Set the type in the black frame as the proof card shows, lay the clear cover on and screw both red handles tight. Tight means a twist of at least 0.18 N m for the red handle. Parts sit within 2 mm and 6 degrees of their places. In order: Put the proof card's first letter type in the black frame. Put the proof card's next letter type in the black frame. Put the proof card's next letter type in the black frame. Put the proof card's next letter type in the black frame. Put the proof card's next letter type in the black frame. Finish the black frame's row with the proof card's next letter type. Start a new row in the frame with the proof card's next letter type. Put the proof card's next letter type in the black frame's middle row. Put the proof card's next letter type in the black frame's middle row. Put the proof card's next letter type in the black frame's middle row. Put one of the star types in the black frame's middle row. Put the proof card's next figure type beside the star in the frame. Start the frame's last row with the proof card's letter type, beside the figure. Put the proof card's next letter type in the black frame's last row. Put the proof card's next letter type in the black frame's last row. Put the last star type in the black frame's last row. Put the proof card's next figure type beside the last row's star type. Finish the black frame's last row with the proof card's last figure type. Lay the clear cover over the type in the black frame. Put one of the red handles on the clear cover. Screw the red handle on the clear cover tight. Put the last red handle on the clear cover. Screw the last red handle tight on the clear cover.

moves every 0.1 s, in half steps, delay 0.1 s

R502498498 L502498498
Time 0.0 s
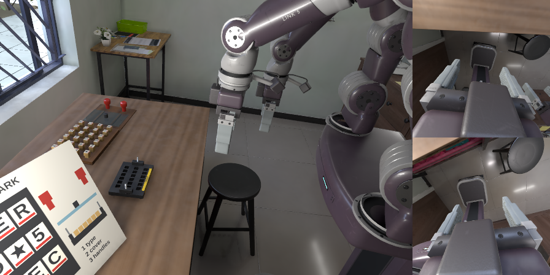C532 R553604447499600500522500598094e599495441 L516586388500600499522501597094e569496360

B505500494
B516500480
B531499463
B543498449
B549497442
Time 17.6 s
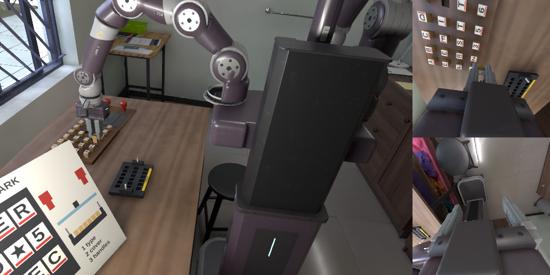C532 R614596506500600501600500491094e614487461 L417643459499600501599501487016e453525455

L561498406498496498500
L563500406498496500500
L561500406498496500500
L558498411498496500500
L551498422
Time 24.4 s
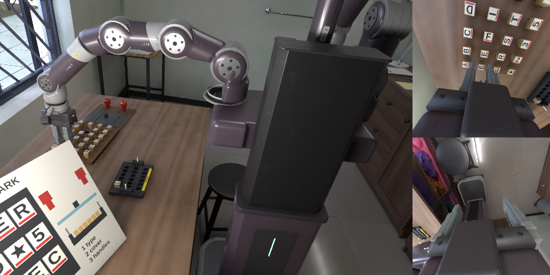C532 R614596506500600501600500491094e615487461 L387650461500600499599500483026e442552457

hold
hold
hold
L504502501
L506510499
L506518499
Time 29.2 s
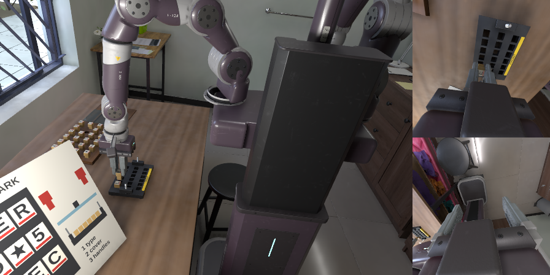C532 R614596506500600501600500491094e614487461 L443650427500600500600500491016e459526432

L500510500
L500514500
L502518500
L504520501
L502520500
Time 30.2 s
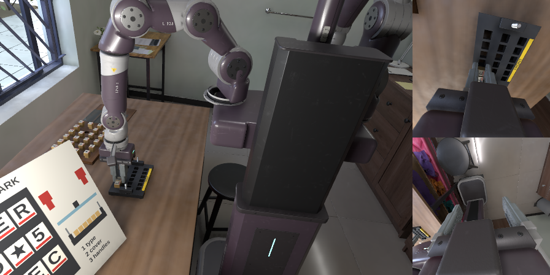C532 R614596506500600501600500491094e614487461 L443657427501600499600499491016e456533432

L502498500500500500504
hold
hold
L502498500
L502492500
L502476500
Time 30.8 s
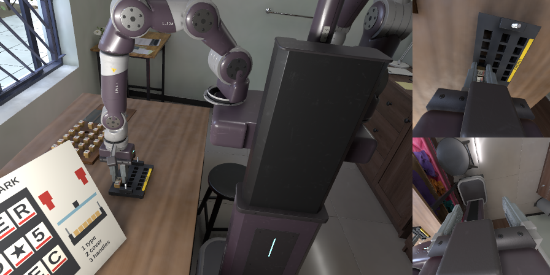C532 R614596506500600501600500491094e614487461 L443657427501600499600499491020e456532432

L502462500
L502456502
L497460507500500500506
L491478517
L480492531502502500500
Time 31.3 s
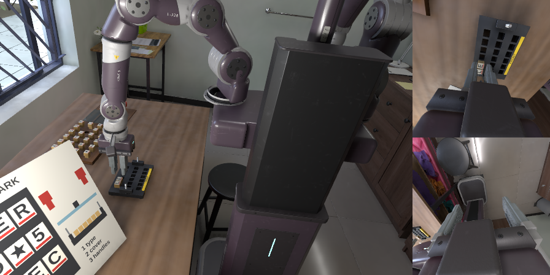C532 R614596506500600501600500491094e614487461 L442648427501600499600499491026e459525433

L466498551
L455498567500502500500
L448498580500504500500
L442498589
L442498593502504502500
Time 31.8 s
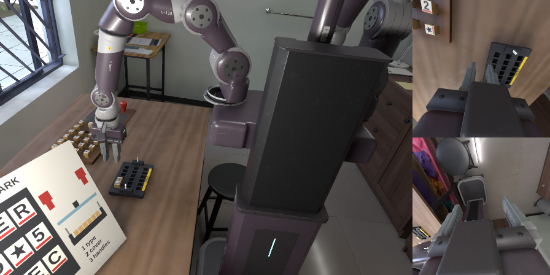C532 R614596506500600501600500491094e614487461 L430648444501600499599499489026e454526449

L440498592502504502500
L440498590502504500500
L440498590502504500500
L442500589502504502500
L446500581502504502500
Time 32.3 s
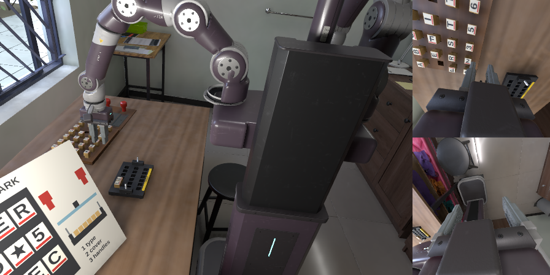C532 R614596506500600501600500491094e614487461 L413647469501600499599499485026e450534465

L452498570504504503500
L463498556
L474500540502502500500
L485502524
L494508511
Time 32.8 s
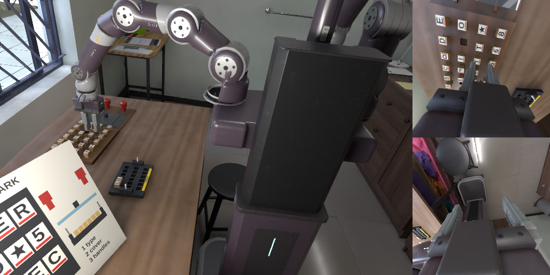C532 R614596506500600501600500491094e615487461 L403648484501600499599499483026e448540472

L499512504
L502508500
L500502498
L500502498
hold
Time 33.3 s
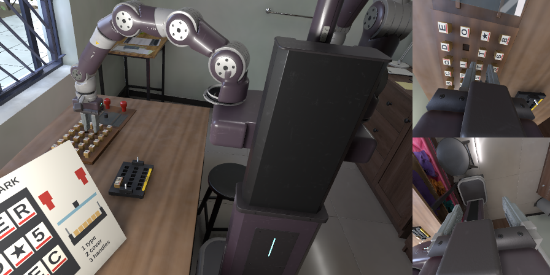C532 R614596506500600501600500491094e615487461 L402650485501600500598499483026e448543472

hold
hold
L502502498
L500512500500500502500
L498518500
L500520500
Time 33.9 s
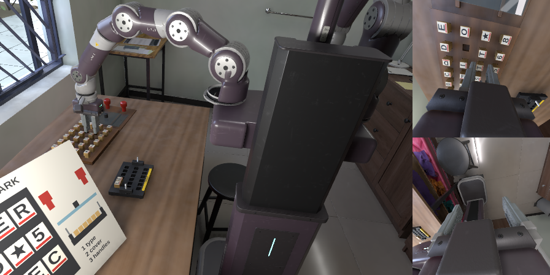C532 R614596506500600501600500491094e614487461 L402653486500600500598500483026e447545473

L500516500
L502510500
L502504500
hold
L502498498500500500488
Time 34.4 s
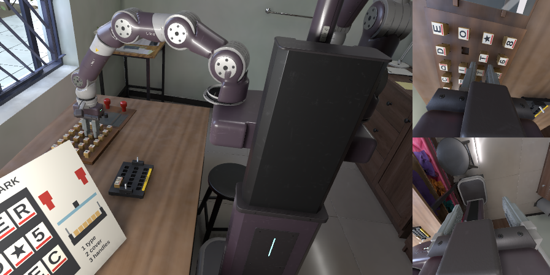C532 R614596506500600501600500491094e615487461 L401656486500600500598500483026e447548473

hold
hold
hold
L500490500
L500474500
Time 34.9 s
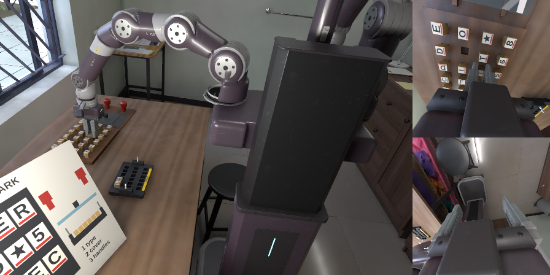C532 R614596506500600501600500491094e614487461 L401656486500600500598500483016e447548473

L502456498
L503440496500500500497
L508442491
L519460477
L533480457
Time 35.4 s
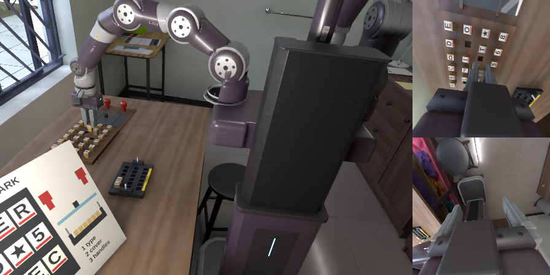C532 R614596506500600501600500491094e614487461 L403644484499600500598501483016e449538472

L546492438500498500500
L559496424500496500500
L567498415
L568498411498496498500
L568498411498494498500
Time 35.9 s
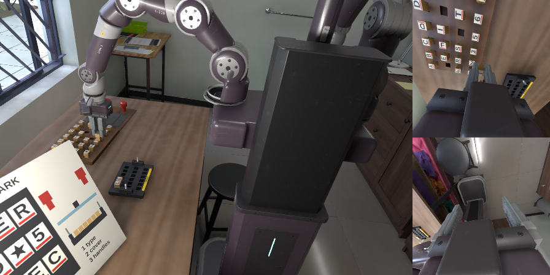C532 R614596506500600501600500491094e614487461 L419642463499600500599501485016e454526459

L568498411
L567498413498496500500
L567498415498494500500
L564498419
L554502429498498498500
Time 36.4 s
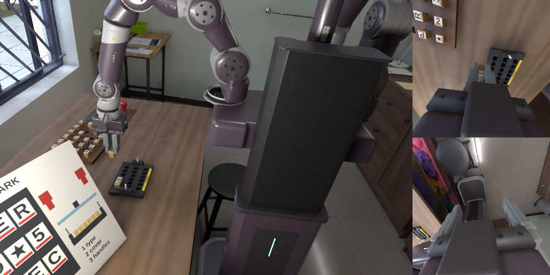C532 R614596506500600501600500491094e614487461 L435642442499600500599501489016e459521447

L543510445498498498500
L529520463
L516530481498498500500
L507530493
L502520498
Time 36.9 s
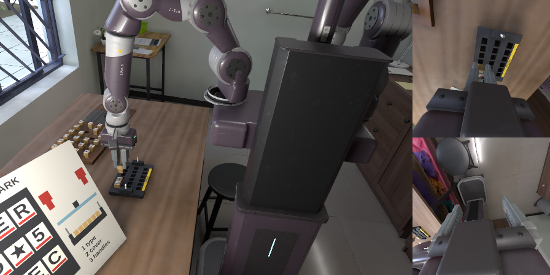C532 R614596506500600501600500491094e614487461 L443648432500600500600500491016e460524436

L502508500
L502502500
L502500500
L502500500
hold
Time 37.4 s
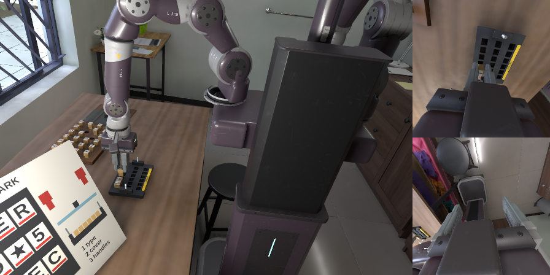C532 R614596506500600501600500491094e614487461 L443650432500600500600500491016e459526436

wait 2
L502500500
L500504500500500498500
L500508500
L500510500
L504516501
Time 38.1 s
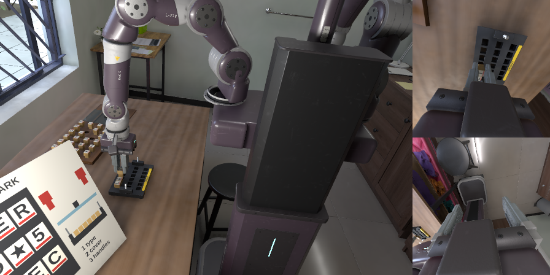C532 R614596506500600501600500491094e614487461 L443652431501600500600499491016e458527436

L504520501
L502520500
L502520500
L502512500
hold
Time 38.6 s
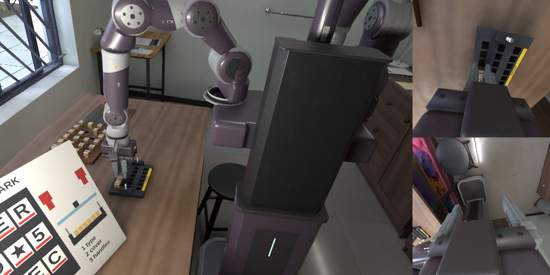C532 R614596506500600501600500491094e614487461 L443657432501600500600499491016e456532435

hold
L502498500500500500504
hold
hold
hold
L502492500
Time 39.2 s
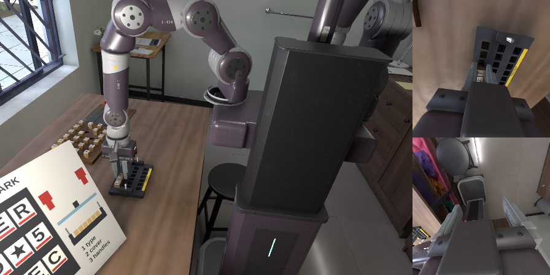C532 R614596506500600501600500491094e614487461 L443657432501600500600499491020e456532435

L502476500
L502462500
L502454500
L494460509500500500506
L487478524
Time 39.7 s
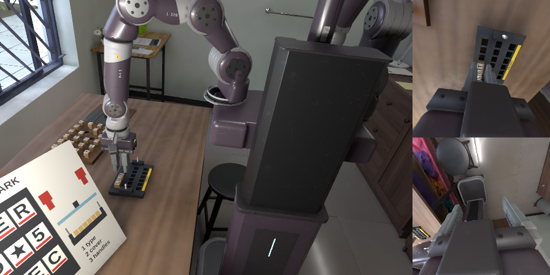C532 R614596506500600501600500491094e614487461 L443649432501600500600499491024e459526436

L476492542
L462498562500502500500
L453500577
L451500584502504500500
L449498588
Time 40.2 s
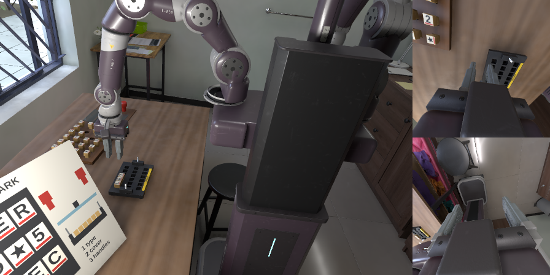C532 R614596506500600501600500491094e614487461 L433648447501600499599498490026e456525447

L449498588502504502500
L449498588502504502500
L449498588502504500500
L447498588502504500500
L447498588502504502500
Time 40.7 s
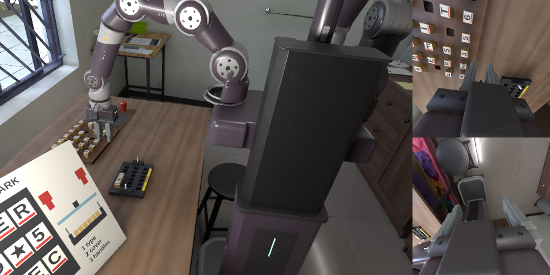C532 R614596506500600501600500491094e614487461 L417648473501600499599499486026e452532466

L449498586502504502500
L452498580502504502500
L459500567504504501500
L468500551
L480502533502502502500
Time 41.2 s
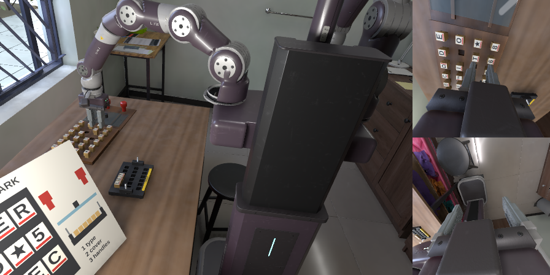C532 R614596506500600501600500491094e615487461 L405648491501600499599499483026e450540475

L491508517
L499512504
L500508500
L500504498
hold
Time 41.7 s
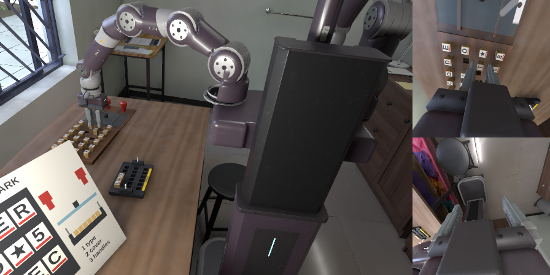C532 R614596506500600501600500491094e615487461 L403650495500600500598500482026e449544478

L502500498
hold
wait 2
L502502500
L502510500
L502516500
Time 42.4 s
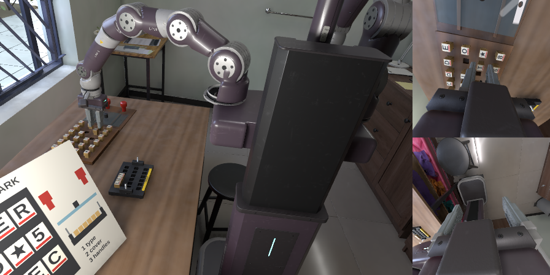C532 R614596506500600501600500491094e614487461 L403651495500600500598500482026e449545478

L502518498
L502516498
L500510498
L502504498
hold
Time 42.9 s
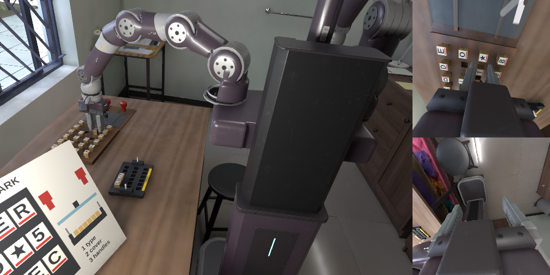C532 R614596506500600501600500491094e614487461 L403656495500600500598500482026e448549478

L502498500500500500488
hold
hold
hold
L502490498
